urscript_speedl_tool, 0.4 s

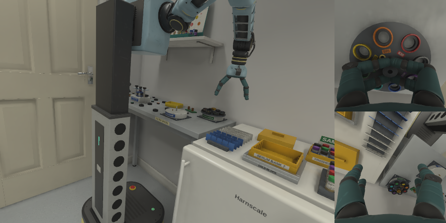R 307 78 762, 4 99 16, -96 -1 28, 112, tips 19 -66 131, 19 66 131, -19 66 131, -19 -66 131. L -377 281 1522, 0 100 0, -62 0 -78, 0, tips 19 5 108, 19 -6 107, -19 -6 107, -19 6 107. Base. Camera 1130, 3 25 97, 99 -11 0

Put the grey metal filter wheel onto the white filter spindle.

speedl(in_tool([-0.001, 0.000, 0.000, 0.00, 0.00, 0.00]), a=5) # right
rq_move(0) # right
set_thumb([0.000, 0.000, 0.000]) # right
set_index([0.000, 0.000, 0.000]) # right
set_middle([0.000, 0.000, 0.000]) # right
set_ring([0.000, 0.000, 0.000]) # right
speedl(in_tool([0.000, -0.003, -0.041, 0.00, 0.00, 0.01]), a=5) # left
rq_move(255) # left
set_thumb([0.000, 0.000, 0.000]) # left
set_index([0.000, 0.000, 0.000]) # left
set_middle([0.000, 0.001, 0.003]) # left
set_ring([0.000, 0.000, 0.003]) # left
set_base([0.000, 0.000, 0.000])
